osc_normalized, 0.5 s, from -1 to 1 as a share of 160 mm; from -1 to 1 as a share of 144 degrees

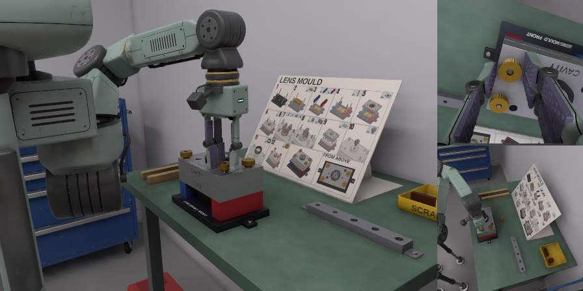R 481 -46 985, 0 0 -100, -22 98 0, 34. Base. Camera 76 -605 1188, 56 79 -24, 81 -58 -4

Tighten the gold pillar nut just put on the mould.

[0.002, 0.000, 0.003, 0.003, -0.003, 0.450, 0.43, 0.000, 0.000, 0.000]
